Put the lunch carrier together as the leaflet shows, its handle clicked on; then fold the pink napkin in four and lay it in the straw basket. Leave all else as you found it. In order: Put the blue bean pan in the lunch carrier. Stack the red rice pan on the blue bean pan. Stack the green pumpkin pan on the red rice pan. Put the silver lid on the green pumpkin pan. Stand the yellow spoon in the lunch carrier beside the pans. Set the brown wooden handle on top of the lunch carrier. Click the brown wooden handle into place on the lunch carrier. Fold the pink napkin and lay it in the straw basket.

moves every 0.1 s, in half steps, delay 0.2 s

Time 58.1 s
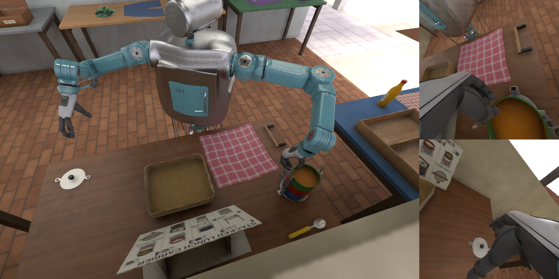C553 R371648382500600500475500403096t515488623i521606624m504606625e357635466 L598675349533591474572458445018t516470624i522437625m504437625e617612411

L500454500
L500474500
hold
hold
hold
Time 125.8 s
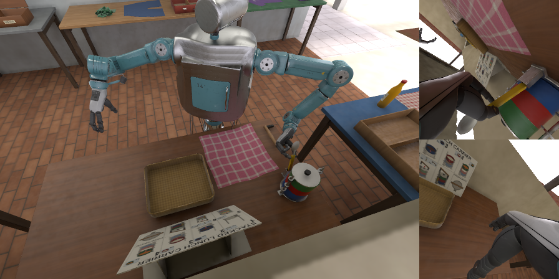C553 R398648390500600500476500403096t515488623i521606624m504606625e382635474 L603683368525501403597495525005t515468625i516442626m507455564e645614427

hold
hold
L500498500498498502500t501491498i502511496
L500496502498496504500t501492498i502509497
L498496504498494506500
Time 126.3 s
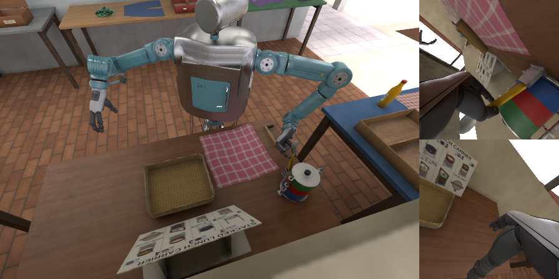C553 R398648390500600500476500403096t515488623i521606624m504606625e382635474 L603683368525499403597495525004t515468624i516442626m507455563e644615427

L498498504498494506500m500500501
L500500502498496504500
hold
hold
hold
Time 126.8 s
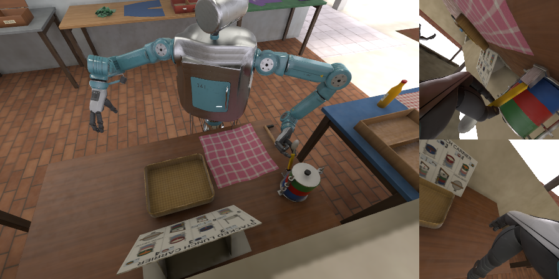C553 R398648390500600500476500403096t515488623i521606624m504606625e382635474 L603682369529499404596499530005t515469625i517442626m507455563e644616426

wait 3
L498498500
L498496498
L496496494
L496498494
hold
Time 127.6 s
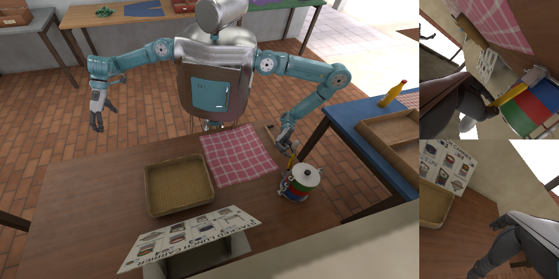C553 R398648390500600500476500403096t515488623i521606624m504606625e382635474 L603682369530498404596499530005t515469625i517442626m507455564e644616426

hold
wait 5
Lt502491498
L498502498
L498504496
L498508498
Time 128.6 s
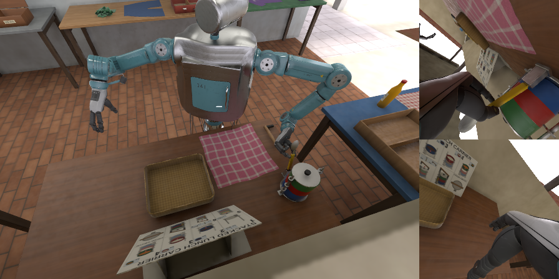C553 R398648390500600500476500403096t515488623i521606624m504606625e382635474 L602682368530498404596499530005t515469625i517442626m507455564e644616426

L500510500
L502510500502500500500
L500498500500500500500t503489497i501511496
Lm500500499
hold
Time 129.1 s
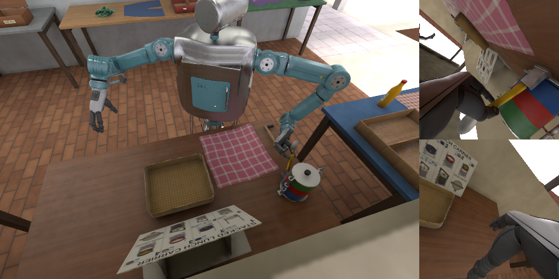C553 R398648390500600500476500403096t515488623i521606624m504606625e382635474 L602683368530498404596499530005t514469625i517442626m507455564e644618426

L500500500
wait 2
L500496500t502491498i501508498
L498494500502500496500
L496496498502502490500i501508497m500500501
L492498498503504486500
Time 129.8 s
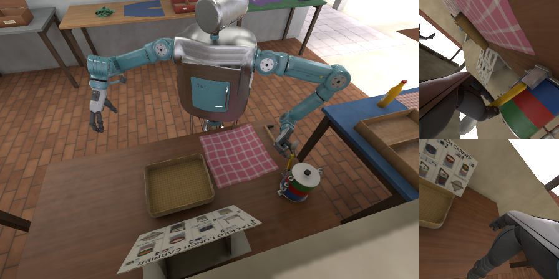C553 R398648390500600500476500403096t515488623i521606624m504606625e382635474 L602682368530498404596500530005t515469625i516443626m507455563e644617426

L492500498503504484500
L492502498503504484500
L492500500503504484500
L494500500503502488500
hold
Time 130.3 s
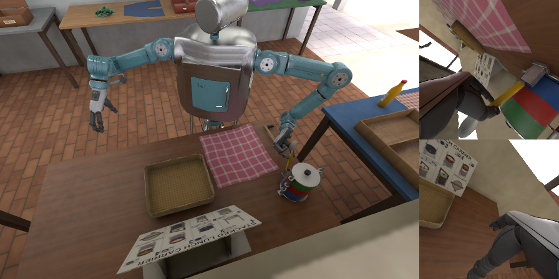C553 R398648390500600500476500403096t515488623i521606624m504606625e382635474 L600682367527497404595487527005t516469625i516442625m507455564e644615426

L498500498502500498500
hold
L500500500
hold
hold
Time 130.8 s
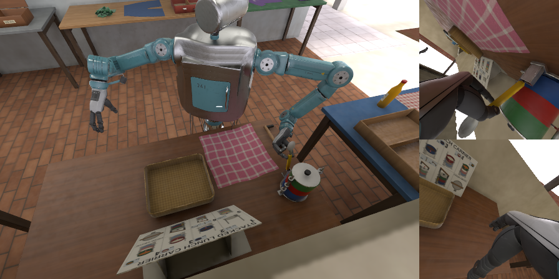C553 R398648390500600500476500403096t515488623i521606624m504606625e382635474 L599682367526497403595481526005t516469625i516442625m507455564e644613427

hold
L500500502500500496500
L500502502500498492500
L502502502500496492500
L502502500502498494500t500491498
L500500500502500496500
hold
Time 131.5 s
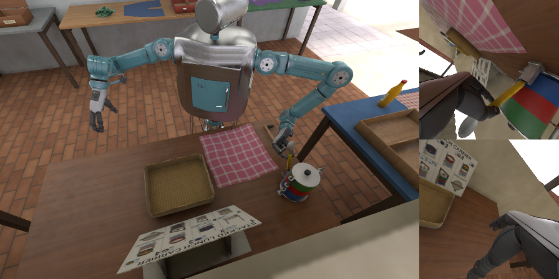C553 R398648390500600500476500403096t515488623i521606624m504606625e382635474 L599682367527496404593477527005t516469625i516442625m507455564e644614427

hold
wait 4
L500502498
hold
L498504498
L498504498
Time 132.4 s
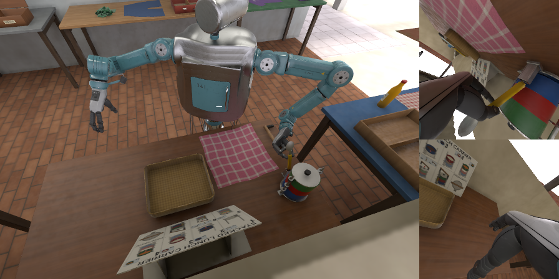C553 R398648390500600500476500403096t515488623i521606624m504606625e382635474 L599682367527496404593475527005t515469625i516442625m507455564e644613427

L500504498
L500504500
hold
hold
hold
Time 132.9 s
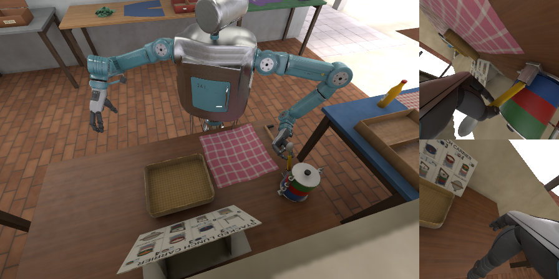C553 R398648390500600500476500403096t515488623i521606624m504606625e382635474 L599683367527496404593475527005t515469625i516442625m507455564e644615426

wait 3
L498500500
L496502500
hold
L498504502
L500506500
L500506500
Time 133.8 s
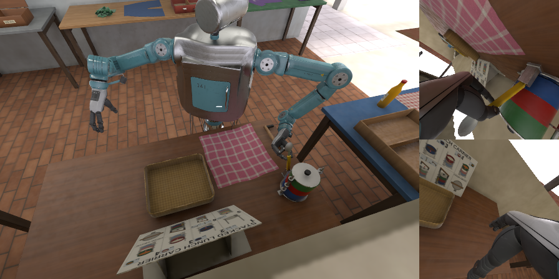C553 R398648390500600500476500403096t515488623i521606624m504606625e382635474 L599684367527496404593475527005t515469625i516442625m507455564e644615426

L502504498500498502500
L504502498502498504500
L506502496504498508500
L508500496507498512500
L508500494509498514500
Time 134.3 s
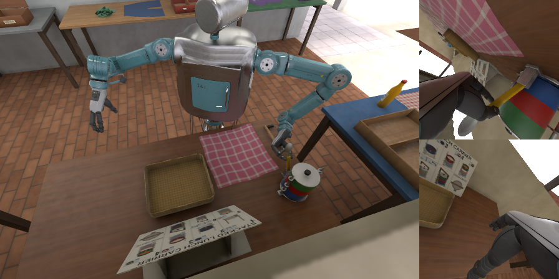C553 R398648390500600500476500403096t515488623i521606624m504606625e382635474 L599685367528497404593476528005t515469625i516442625m507455564e644616426

L508500494509498514500
L510500494507498512500
L510502494507498512500
L508502494507498512500
L508502496509500512500
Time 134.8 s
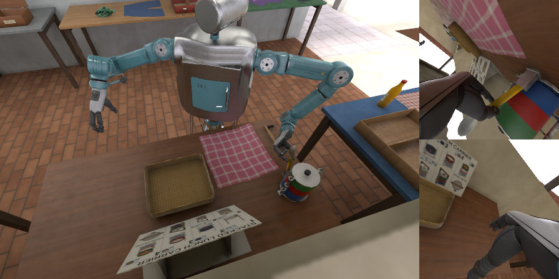C553 R398648390500600500476500403096t515488623i521606624m504606625e382635474 L601685365529507405595485528005t515469625i516442625m507455564e644613427

L508504496508500510500
L508504494506500510500
L508504494506500510500
L506504496504500508500
L504506498
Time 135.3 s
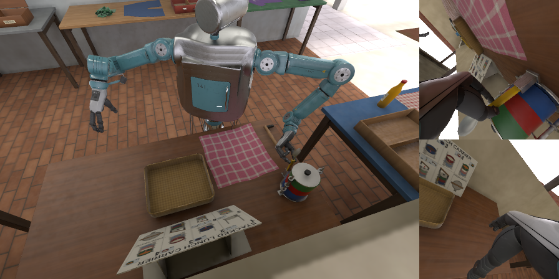C553 R398648390500600500476500403096t515488623i521606624m504606625e382635474 L603687364529516406596493528005t515469625i516442625m507455564e645611427

L502508500
L500512502
L498512502
L500512500
L502510500
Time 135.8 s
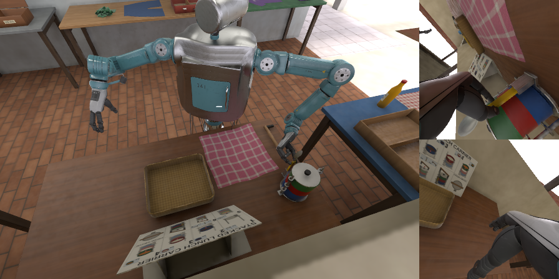C553 R398648390500600500476500403096t515488623i521606624m504606625e382635474 L604689363528519406596495528005t515469625i516442625m507455564e645612427

L500510500
L498512500
L500512500
L502508500
L500504500
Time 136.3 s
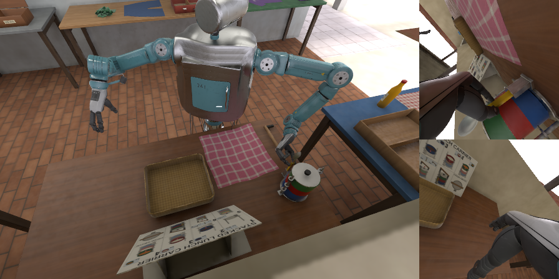C553 R398648390500600500476500403096t515488623i521606624m504606625e382635474 L604692363528519406596495528005t515469625i516442625m507455564e644615426

L498502500502500500500
hold
Lt501490497i502509497
Lt501492498i501508498
L502500500t500497499i500503499
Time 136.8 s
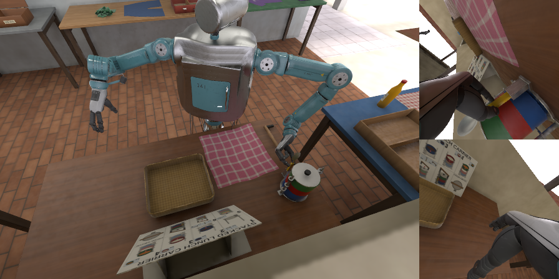C553 R398648390500600500476500403096t515488623i521606624m504606625e382635474 L604693363528520406596495528005t514469625i516442625m507455564e644615426

L502498500t500501500i500499500
Lt500502500
L500498500t500502500i500498500
L500496500t500502500i499498500
L498496504t500505500i499494500m500501502
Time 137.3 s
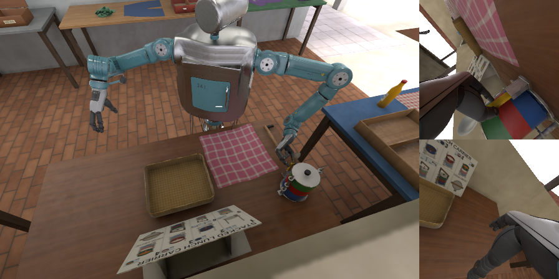C553 R398648390500600500476500403096t515488623i521606624m504606625e382635474 L604693363528520406596495528007t514470625i516441626m507455564e644615426

L493496520t501504500i500493500m500500502
L490494539i500494500m500502505
L486494545m500502505
L488494541t501499500m500500503
L491496524m500500502
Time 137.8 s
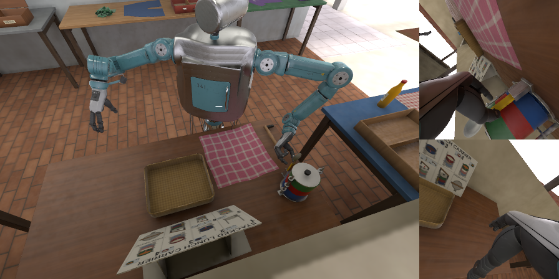C553 R398648390500600500476500403096t515488623i521606624m504606625e382635474 L603691368528520406596495528015t515475625i515434626m507456566e644614426

Lm499500502
hold
Lm500500502
Lm500500502
Lm500500502
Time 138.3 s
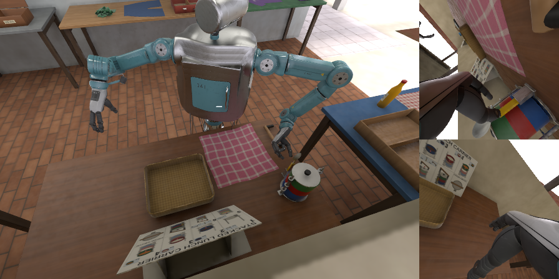C553 R398648390500600500476500403096t515488623i521606624m504606625e382635474 L601691373528520406596495528015t515474625i515432626m506457571e645614427

Lm500499502
hold
hold
hold
B499499502
B494492513
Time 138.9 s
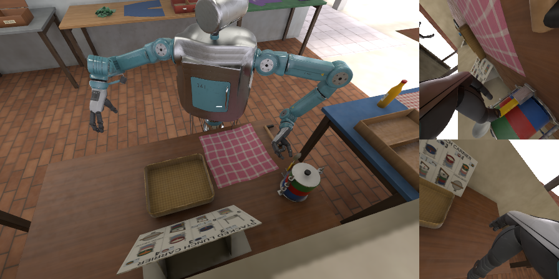C553 R398648390500600500476500403096t515488623i521606624m504606625e382635474 L601691373528520406596495528015t515474625i515432626m506456574e645614427

L500500502 B486481530
B479471546
B476465556
B475464558
B478467551
